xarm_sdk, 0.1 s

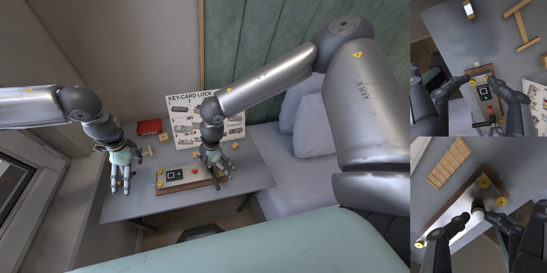R 415 -96 107, 0 -1 -100, -63 -78 0, 31, tips 0 -25 145, 23 101 131, 0 23 147, -23 102 129. L 433 201 163, 0 0 -100, 93 -36 0, 31, tips 0 25 145, 23 -102 129, 0 -24 146, -23 -102 129. Base. Camera 130 -15 656, 63 -13 -77, -20 -98 0
right.set_servo_cartesian([415.0, -96.2, 107.4, 179.7, -0.4, -39.0])
right.set_gripper_position(209)
right.move_thumb(0.0, -25.3, 144.7)
right.move_index(23.0, 101.0, 130.7)
right.move_middle(0.0, 23.5, 146.6)
right.move_ring(-23.0, 102.4, 129.0)
left.set_servo_cartesian([432.5, 201.4, 162.7, -179.9, 0.1, 69.1])
left.set_gripper_position(211)
left.move_thumb(0.0, 25.4, 145.1)
left.move_index(23.0, -102.4, 129.2)
left.move_middle(0.0, -23.6, 146.5)
left.move_ring(-23.0, -102.4, 129.3)
base.move(0.0, 0.0, 0.0)

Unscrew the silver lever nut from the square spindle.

right.set_servo_cartesian([414.8, -96.4, 107.7, 180.0, -0.1, -69.0])
right.set_gripper_position(210)
right.move_thumb(0.0, -24.9, 144.6)
right.move_index(23.0, 103.3, 128.4)
right.move_middle(0.0, 23.1, 146.5)
right.move_ring(-23.0, 102.5, 128.8)
left.set_servo_cartesian([432.5, 201.8, 162.6, -179.9, 0.0, 69.1])
left.set_gripper_position(213)
left.move_thumb(0.0, 25.4, 145.2)
left.move_index(23.0, -102.3, 128.8)
left.move_middle(0.0, -23.9, 146.5)
left.move_ring(-23.0, -102.3, 128.8)
base.move(-0.2, -0.1, 0.0)
